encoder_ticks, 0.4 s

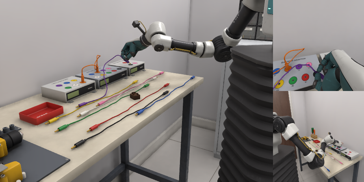R joints 6 34 100 -5 -64 94, 518 -485 98, 57 8 -82, 29 -95 11, 0, tips 18 36 107, 19 53 108, 7 44 65, -10 42 58, -21 41 52. Torso joints 362. Base. Camera 599 807 390, -11 -94 -33, -99 12 -1
2112,2433,3185,1990,1321,3119,0,18,36,107,19,53,108,7,44,65,-10,42,58,-21,41,52,362,0,0,2048

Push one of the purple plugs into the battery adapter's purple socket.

2037,2481,3244,2053,1257,2958,0,18,40,105,19,50,106,7,44,66,-10,42,58,-22,41,52,362,0,0,2048
